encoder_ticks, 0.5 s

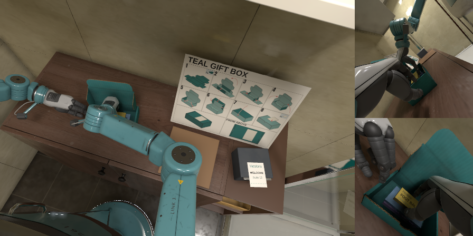R joints 71 1 -93 78 29 -71 78, 503 82 43, 0 0 -100, 98 19 0, 18, tips 15 24 124, 15 70 125, 7 45 63. L joints 69 53 -100 78 -10 47 63, 466 188 55, 8 -51 -86, -12 85 -52, 13, tips 15 -27 125, 15 -66 125, 7 -43 74. Torso joints 324. Base. Camera 211 -199 797, 43 5 -90, 28 -96 8
2851,2059,990,2941,2376,1239,2930,18,15,24,124,15,70,125,7,45,63,2838,2653,915,2931,1930,2586,2768,13,15,-27,125,15,-66,125,7,-43,74,324,0,0,2048

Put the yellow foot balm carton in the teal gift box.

2846,2059,988,2936,2369,1244,2933,19,15,23,124,15,72,125,7,45,62,2836,2649,908,2923,1923,2581,2771,0,15,-27,125,17,-55,123,7,-43,74,323,0,0,2048
